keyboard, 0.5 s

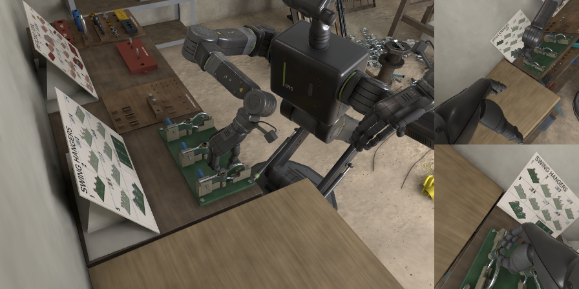R 37 774 680, 0 100 1, -92 0 -39, 19, tips 15 30 124, 24 64 126, 7 64 125, -10 40 66, -22 39 59. L 382 549 583, 0 100 0, 98 0 22, 96, tips 15 12 123, 21 -106 124, 4 -106 125, -13 -107 122, -28 -104 102. Base. Camera 861, 2 71 71, 100 -2 0

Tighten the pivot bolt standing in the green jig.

R> a1 r1 w2 q53
